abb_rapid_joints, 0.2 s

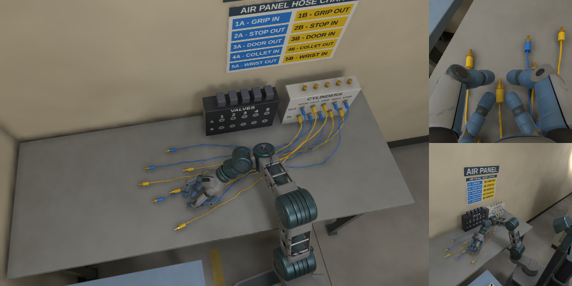R joints -8 9 18 102 -70 39 96, 547 281 49, -7 73 -68, 75 -41 -52, 31, tips 0 -25 158, 26 0 157, 0 25 157, -25 0 157. Torso joints 381. Base. Camera 176 332 1226, 43 -16 -89, -33 -94 1
MoveAbsJ [-8.2,8.9,17.7,101.6,-69.9,39.0,96.1], vmax, fine, tool0;
g_MoveTo 31.3;
Set_thumb [0.0,-25.2,157.8];
Set_index [25.7,0.0,157.4];
Set_middle [0.0,25.0,157.1];
Set_ring [-25.3,0.0,157.3];
Set_torso [381.2];
Set_base [0.0,0.0,0.0];

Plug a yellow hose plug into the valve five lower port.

MoveAbsJ [-8.5,9.1,18.3,104.3,-67.2,37.8,92.2], vmax, fine, tool0;
Set_thumb [0.0,-25.0,157.5];
Set_index [26.0,0.0,157.6];
Set_middle [0.0,25.2,157.2];
Set_base [0.1,0.0,0.0];
